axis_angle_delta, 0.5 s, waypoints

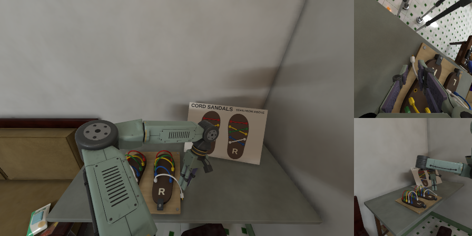R 573 -9 69, -33 30 -89, -47 77 43, 23. Base. Camera 245 6 609, 84 6 -54, 7 -100 0

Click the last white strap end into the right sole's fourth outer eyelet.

position: -2.3 0.4 -4.1; rotation: 0.82 0.17 0.54 5.1
base: 0.0 0.0 0.0
